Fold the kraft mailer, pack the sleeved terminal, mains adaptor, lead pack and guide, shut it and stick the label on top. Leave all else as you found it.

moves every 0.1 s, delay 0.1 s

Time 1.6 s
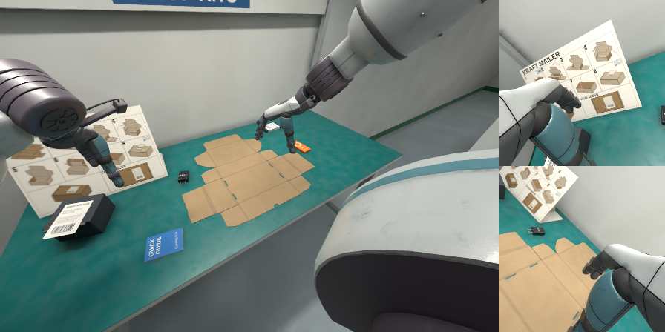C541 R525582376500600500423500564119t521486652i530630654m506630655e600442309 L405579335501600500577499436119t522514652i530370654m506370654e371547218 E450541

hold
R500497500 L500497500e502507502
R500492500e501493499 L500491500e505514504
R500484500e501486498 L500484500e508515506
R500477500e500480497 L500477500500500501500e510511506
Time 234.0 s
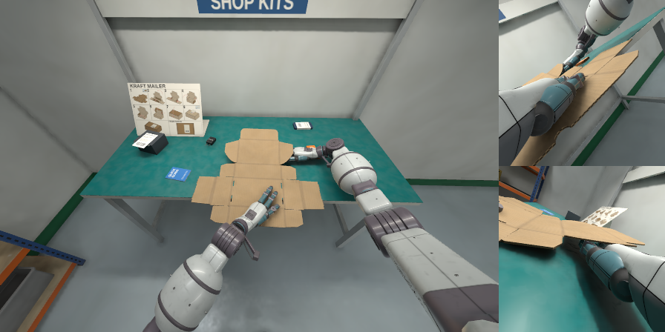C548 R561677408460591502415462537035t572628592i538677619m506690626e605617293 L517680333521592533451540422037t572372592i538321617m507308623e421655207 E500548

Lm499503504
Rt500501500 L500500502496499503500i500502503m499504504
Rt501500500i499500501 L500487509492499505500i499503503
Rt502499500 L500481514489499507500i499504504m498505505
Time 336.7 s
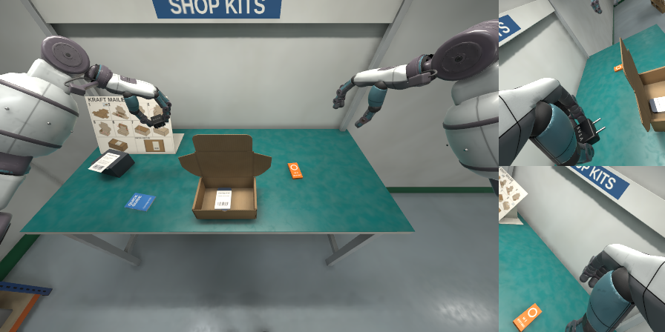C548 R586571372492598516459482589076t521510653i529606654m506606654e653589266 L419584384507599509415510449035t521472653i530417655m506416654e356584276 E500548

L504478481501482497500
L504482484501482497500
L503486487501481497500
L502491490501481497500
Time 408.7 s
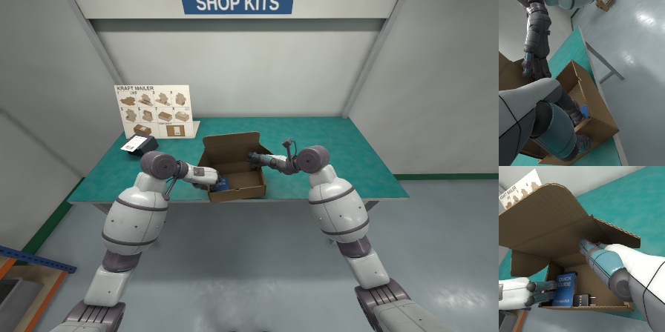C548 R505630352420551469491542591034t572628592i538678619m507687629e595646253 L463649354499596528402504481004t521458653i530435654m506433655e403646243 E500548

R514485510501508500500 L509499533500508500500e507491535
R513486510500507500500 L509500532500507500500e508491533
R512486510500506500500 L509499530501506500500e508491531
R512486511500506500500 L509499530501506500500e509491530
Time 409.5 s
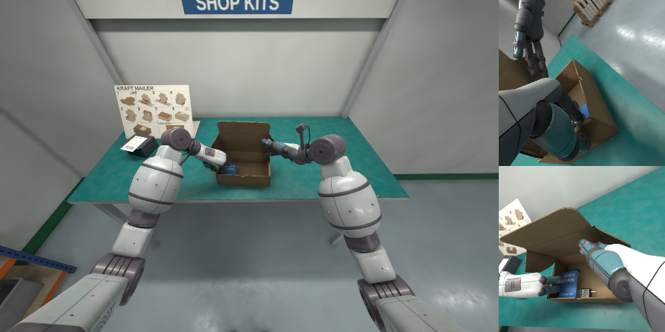C548 R515620360416551483507542591034t572628592i538678619m507687629e597644256 L470649377504596527400504499004t521458653i531435654m506433655e410639269 E500548

hold
hold
hold
R499505499502493497500
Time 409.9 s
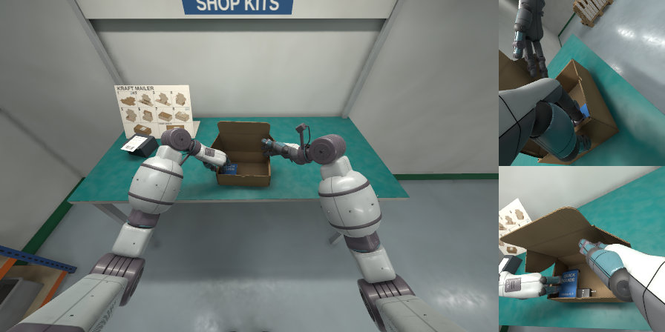C548 R515620360416551483507541591034t572628592i538678619m507687629e597644256 L470649377504596528400504499004t521458653i531435654m506433655e410639269 E500548

R499510498504487494500
R499512499505484493500
R498512499505483493500
R498511499505483493500
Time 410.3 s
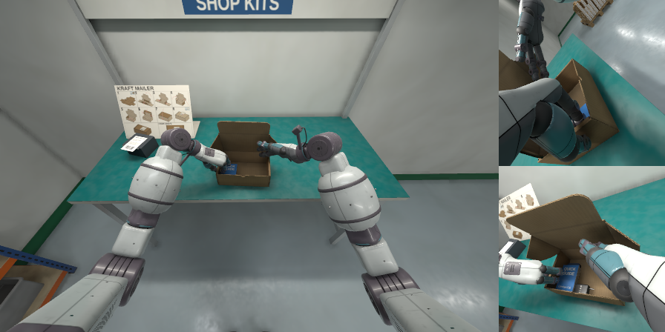C548 R514624359424559471493536593034t572628592i538678619m507687629e600642260 L470649377504596528400504499004t521458653i531435654m506433655e410639269 E500548

R498511498505483493500
R498512498504483493500
R498512498504484493500
R498511499505484493500
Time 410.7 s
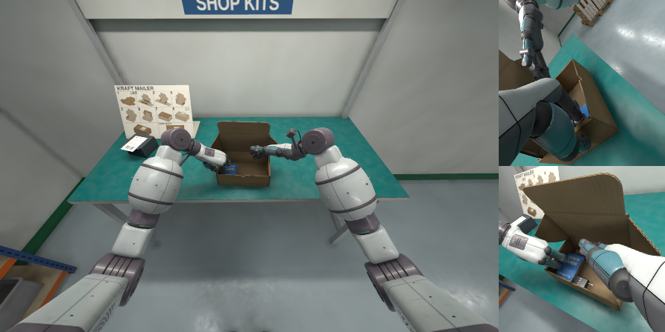C548 R514629357440568458473532591034t572628592i538678619m507687629e604637267 L470649377504596528400504499004t521458653i531435654m506433655e410639269 E500548

R497512500505484494500
R497512506506484495500
R497513511508484496500
R496513514509484496500
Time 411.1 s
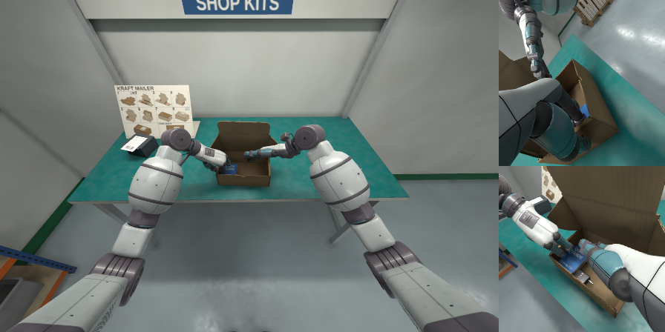C548 R513635358457576452455528585034t572628592i538678619m507687629e604633273 L470649377504596528400504499004t521458653i531435654m506433655e410639269 E500548

R496514514508484496500
R496514514508484496500
R497514514508484497500
R497514514509484497500
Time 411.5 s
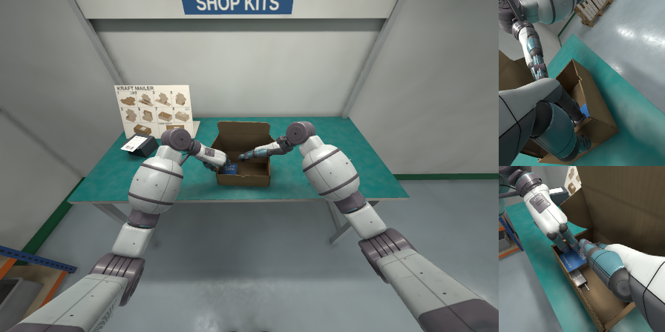C548 R512641364474584453436522574034t572628592i538678619m507687629e602629281 L470649377504596528400504499004t521458653i531435654m506433655e410639269 E500548

R497514514508484497500
R493514512506487497500
R489515511504491498500 Lt505476492
R487516510502494499500
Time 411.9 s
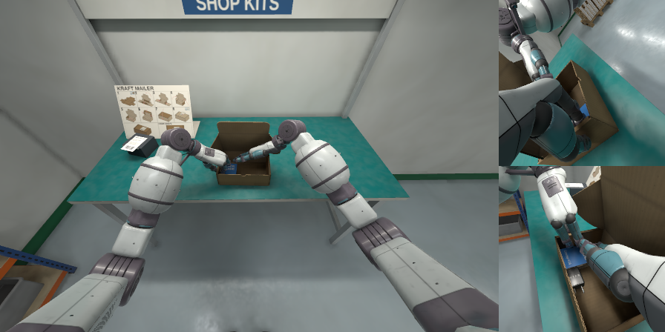C548 R510647370487589457423518561034t572628592i538678619m507687629e598625288 L470649377504596528400504499004t522458653i531434654m506433655e410639269 E500548

R489515508501497500500
R493514504m500502497
R498513501500499500500m500502496
R501508500m500503496
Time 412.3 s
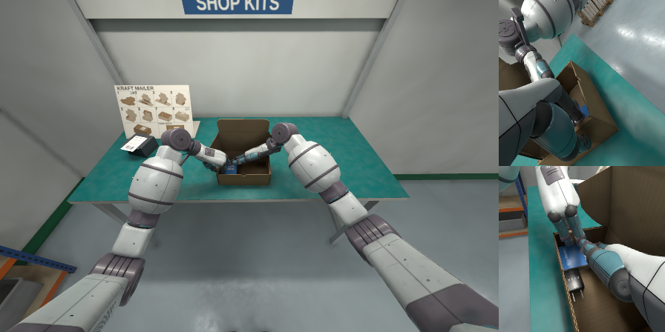C548 R507653373489590458421517558035t572628592i538678619m506687629e594626290 L470649377504596528400504499004t522458653i531434654m506433655e410639269 E500548

Rm500503495
Rm499502495
hold
R500502499m500501497
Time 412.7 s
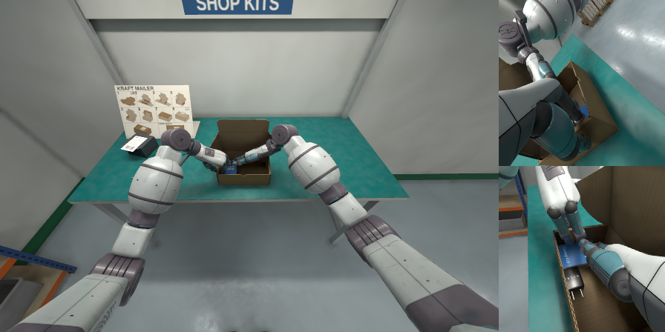C548 R507655373489590458420517558035t572628592i538678619m506689626e594626290 L470649377504596528400504499004t522458653i531434654m506433655e410639269 E500548

Rm500501500
Rm500499502
Rm500499502
R500503501
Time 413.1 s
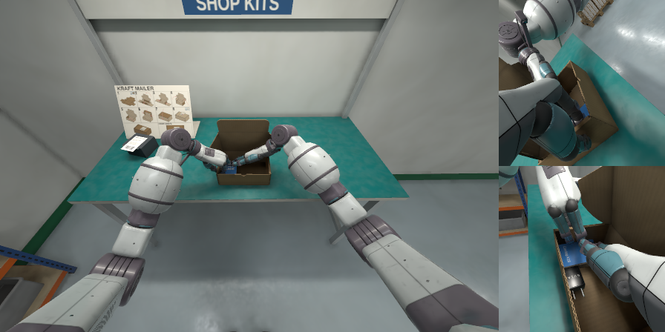C548 R507655373489590458420517558036t572628592i538678619m506690625e594626290 L470649377504596528400504499004t522458653i531434654m506433655e410639269 E500548

R500507501
R500508500
Ri499499501
Rm499499501
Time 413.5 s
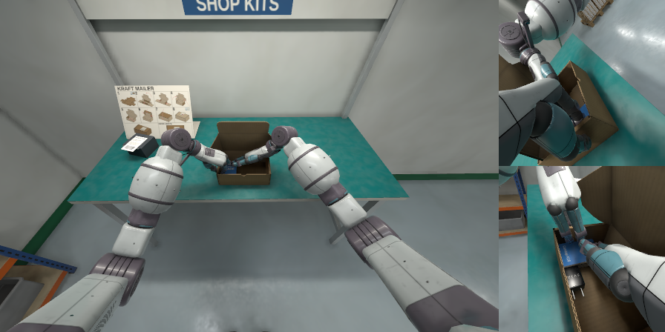C547 R507656373489591459420516558036t572628592i539678618m507690625e594627290 L470649377504596528400504499004t522458653i531434655m506433655e410639270 E500548

hold
Ri498498502m499498502
R501506500
R501508500497500499500
R504508500497502499500
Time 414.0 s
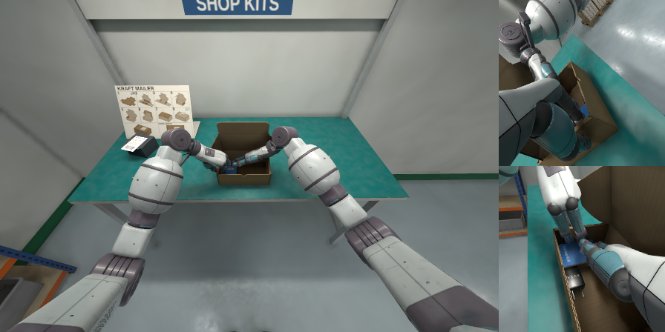C547 R507656373488591460420515558036t572628592i538678619m507690625e594627289 L470649377504596528400504499004t522458653i531434655m506433655e410639270 E500548

R508507500497505498500
R511507501497507498500
R513504502497508497500i496497504m495497504
R512504500497508497500i495497504
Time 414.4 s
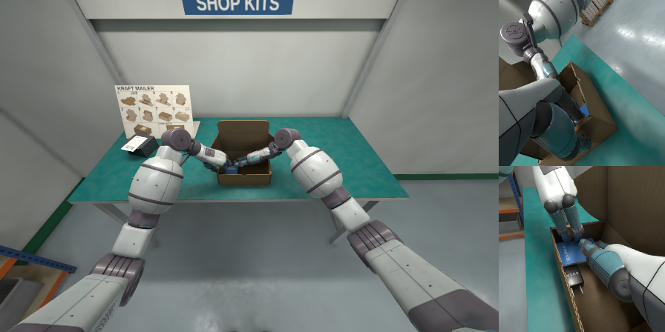C548 R509657373484591460423514562037t572628592i540679617m510691624e596628286 L470649377504596528400504499004t522457653i531434655m506433655e410639269 E500548

R512504500497508497500m494496505
R509504500497507497500i495496505m494496505
Ri495496505m493495505
Ri495496505
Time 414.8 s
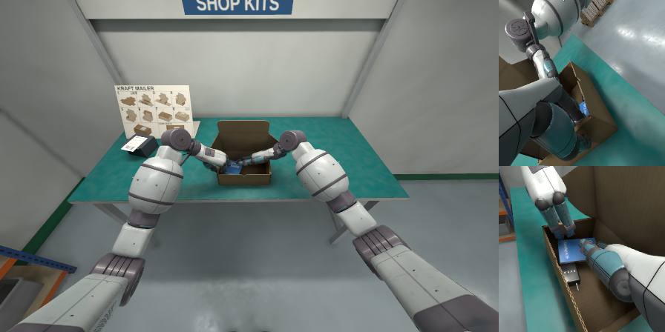C548 R513657373481590462429514569037t572628592i539679618m509691624e599629283 L470649377504596528400504499004t522457653i531434655m506433655e410639269 E500548

Ri495495505m493495505
R502505500i495495505
R504506501497500497500
R505506503497498497500i496496505m494496505
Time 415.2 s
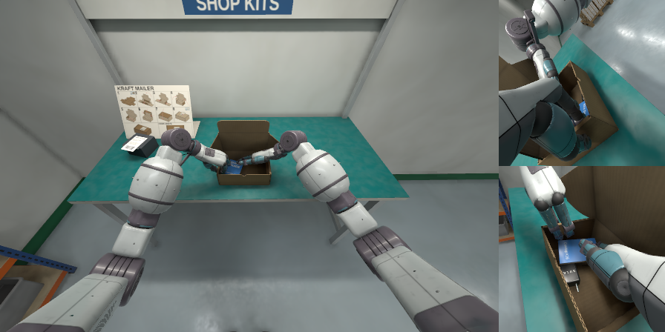C548 R513657373480591462429513569036t572628592i538678619m507690625e599629283 L470649377504596528400504499004t522457653i531434655m506432655e410639269 E500548

R507506504497497497500
R507506505497496498500
R508507506496495498500m494496504
R508506506496495497500
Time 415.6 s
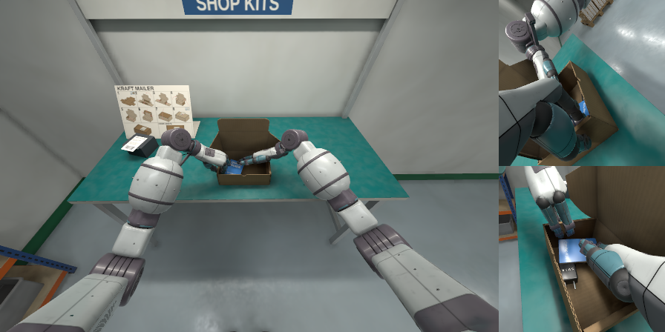C548 R514657375482591462425512565035t572628592i537677620m507690626e599628284 L470649377504596528400504499004t522457653i531434655m506433655e410639270 E500548

R508506506496495497500
R507506506497495497500m494496504
R507506506497496497500i497496504
R506506506497497497500
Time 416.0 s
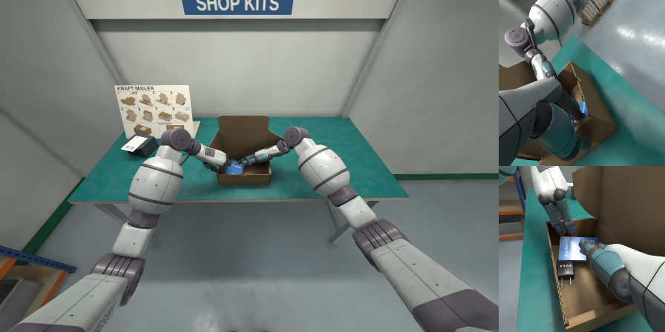C548 R517658377484591461418510557035t572628592i537677620m506690626e598626287 L470649377504596528400504499004t522457653i531434655m506432655e410639270 E500548

R506506505496497497500i498497504
R505506504496497497500i498497503
hold
Ri498497503
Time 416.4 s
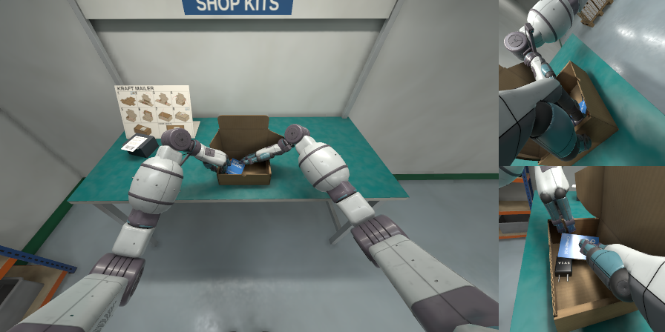C548 R519658379485591460415509552035t572628592i537677620m506689626e597624290 L470649377504596528400504499004t522457653i531434655m506433655e410639270 E500548

Ri499497503
Ri499498503
hold
R498499496497505496500
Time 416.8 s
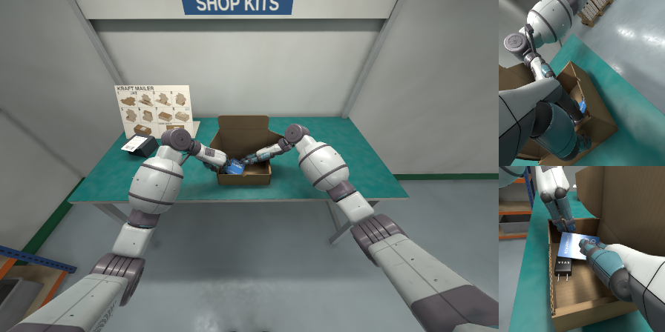C548 R519658379486591460415509551035t572628592i537677620m506690626e597624290 L470649377504596528400504499004t522457653i531434655m506433655e410639270 E500548

R494490489497510496500i499497503m494496504
R493477482494513495500i499497503m495497503
R493465476491514494500i501501499m498498502
R494457473489513493500i501503497m504502498
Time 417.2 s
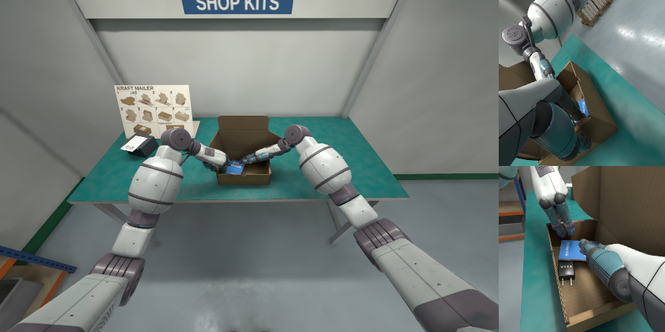C548 R517654374484590459421513560032t572628592i536674623m501686629e600626286 L470649377504596528400504499004t522457653i531434655m506433655e410639269 E500548

R495455471487512492500i501503497m505503497 Lm500509495
R494460473486512494500i501501498
R492469476485513495500i501501499m502502498
R490476477485514496500
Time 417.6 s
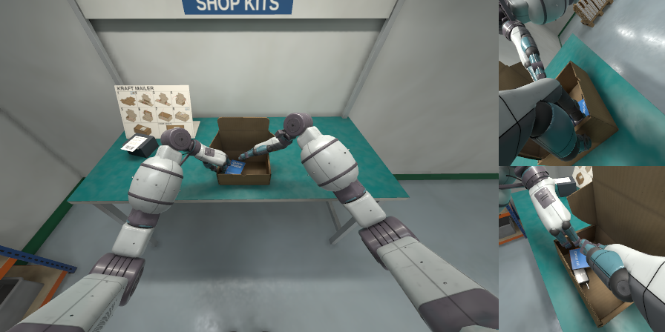C548 R515636363483584448436531570035t572628592i537677620m505689627e602623288 L470649377504596528400504499004t522457653i531434655m506433655e410639269 E500548

R489476478486515497500i500500499e506492505
R490477478486515497500i500499501e518482508
R491478478486514497500i500500499e519480509
R494485484490510498500i500500499e510489505
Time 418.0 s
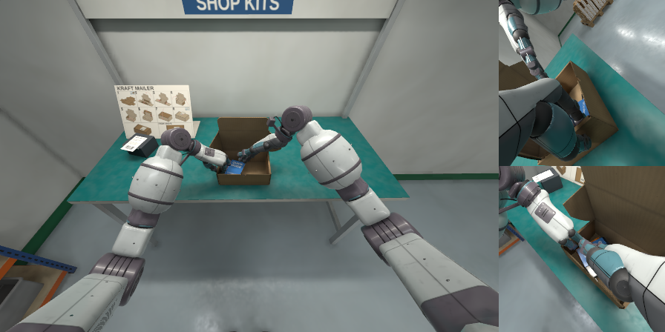C548 R510625353474573436454548574036t572628592i538677620m506690625e605620290 L470649377504596528400504499004t522458653i531434655m506433654e410639269 E500548

R497493493i500499500
Ri500500501
hold
R500501500
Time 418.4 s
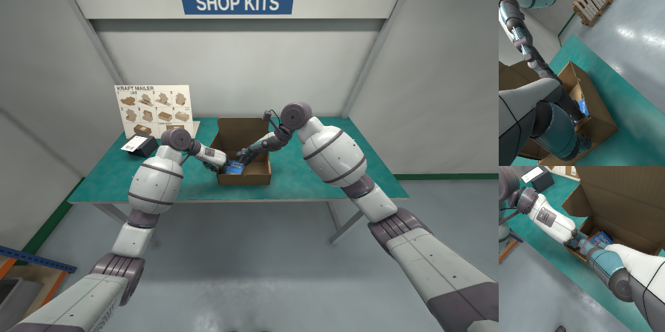C548 R508621349470568433461555574036t572628592i538678619m506690625e608617291 L470649377504596528400504499004t522458653i531434655m506433654e410639269 E500548

R497509498500500499500i500499500
R494521495499500498500i500501499
R492529494499500498500i500500499
R492530495500499498500
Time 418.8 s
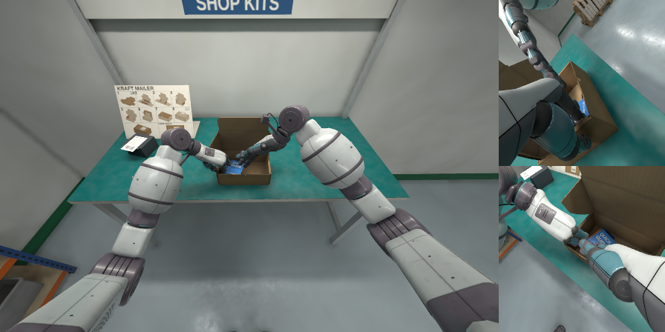C548 R507625348471568432462556573036t572628592i538677620m506690625e607618290 L470649377504596528400504499004t522457653i531434655m506433654e410639269 E500548

R494526496
R498521497500500499500
R499516498
R500512500
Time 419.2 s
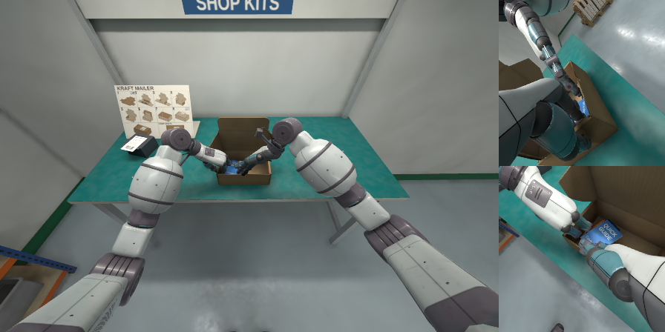C548 R505636346473568432462558572035t572628592i538677619m506690625e606622287 L470649377504596528400504499004t522458653i531434655m506433654e410639269 E500548

R500510500
R500510500
R503510501500499500500
R508508504499498499500m496499501
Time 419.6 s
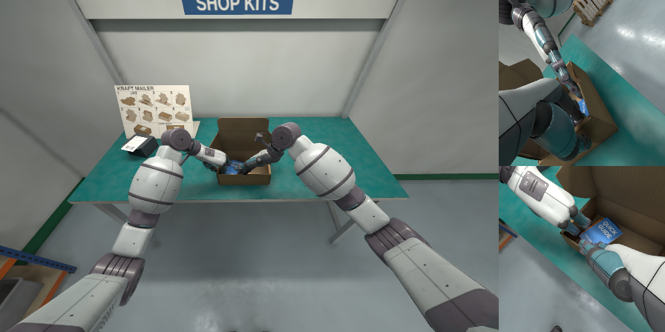C548 R504640347472570434462555574036t572628592i538677619m510691625e607623285 L470649377504596528400504499004t522458653i531434655m506433654e410639270 E500548

R511506507498497499500
R512505509498497498500m494499501
R514505507498497498500m493499501
R515505505498497498500m492498502
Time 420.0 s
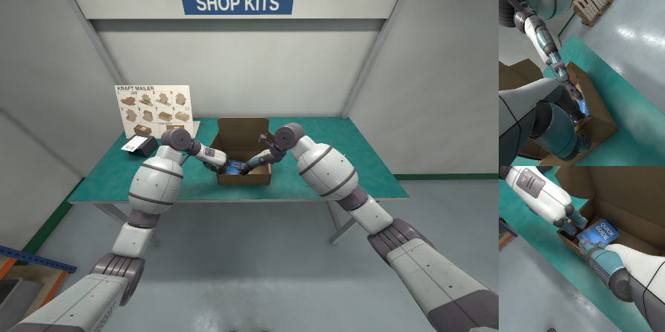C548 R508641349475571435459553574036t572628592i538677619m513690624e608622285 L470649377504596528400504499004t522458653i531434655m506433654e410639269 E500548

R517504504499496498500m491499502
R518504503500495498500m490499502
R519505503500495498500m490498502
R519505503500496497500m489498502
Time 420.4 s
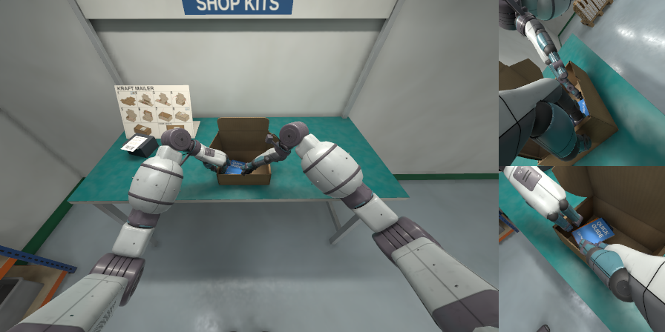C548 R514642351480573435454551572036t572628592i538677619m511690625e611620285 L470649377504596528400504499004t522458653i531434655m506433654e410639269 E500548

R519505503500496497500m488498502
R518505503500496497500m487497502
R514505502499497497500m488497503
R507504501
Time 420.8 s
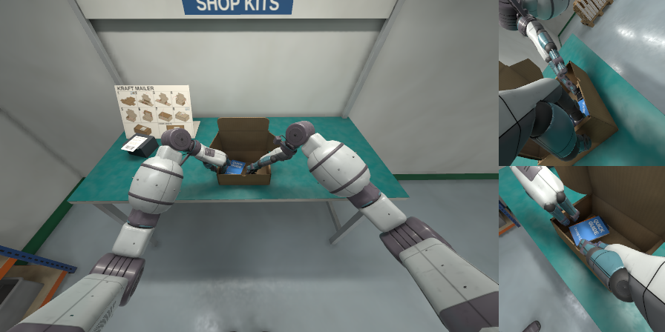C548 R522643352485576437449548571036t572628592i538677619m508691624e615618284 L470649377504596528400504499004t522458653i531434655m506433654e410639269 E500548

Rm490496504
hold
Rm491495505 Lt503478492i498513495m501508496
Rm492495505 Lt501490497i499506498m500504498
Lt500501500i501500500m499500500
Li501500500m500499500
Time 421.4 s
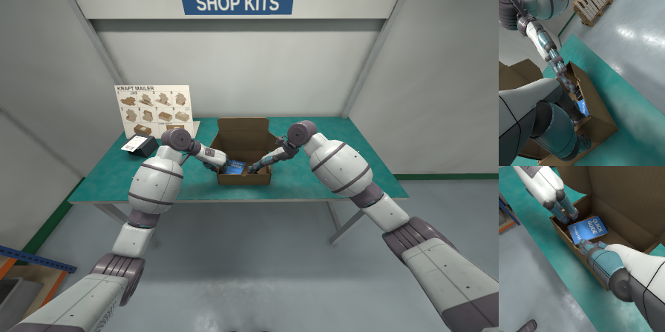C548 R523643353486577438448547571036t572628592i538677619m505690625e616618284 L470649377504596528400504499005t522458653i530433655m506432655e410639269 E500548

R502504499496501498500m493495505 Lt500501500i500499500
Lm501499500
Rm493495506 Lt500501499i500499499m500499499
Lt500505500i500493500m500494499
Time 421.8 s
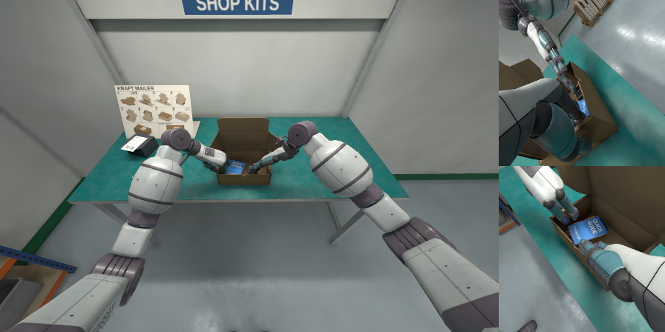C548 R523643353486577438447547571036t572628592i538677619m505690625e616618284 L470649377504596528400504499009t522460653i531431655m506430655e410639270 E500548

Rm494494506 Lt500508500i500485500m500489499
Rm494496504 Lt500510500i499486499m500487500
Rm494496504 Lt500510500i499488499m500488500
Rm494495506 Lt500511500i499491500m500489500
